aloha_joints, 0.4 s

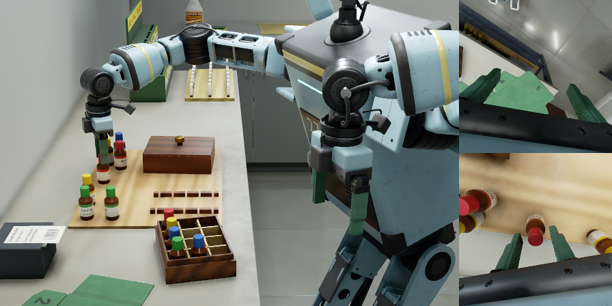R joints 116 58 -111 75 97 -76 14, 539 -470 85, 0 0 -100, -3 100 0, 45. L joints 30 126 -3 127 124 -76 29, 313 399 283, 0 0 -100, 0 100 0, 110. Torso joints 463. Base. Camera 818 1233 761, -33 -87 -37, -93 36 0
[0.527, 2.200, -0.059, 2.225, 2.167, -1.329, 0.500, 1.00, 2.018, 1.019, -1.930, 1.315, 1.696, -1.326, 0.236, 0.41, 0.463, 0.000, 0.000, 0.000]

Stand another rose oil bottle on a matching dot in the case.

[0.527, 2.200, -0.058, 2.225, 2.167, -1.329, 0.500, 1.00, 2.018, 1.019, -1.930, 1.315, 1.696, -1.326, 0.236, 0.04, 0.463, 0.000, 0.000, 0.000]
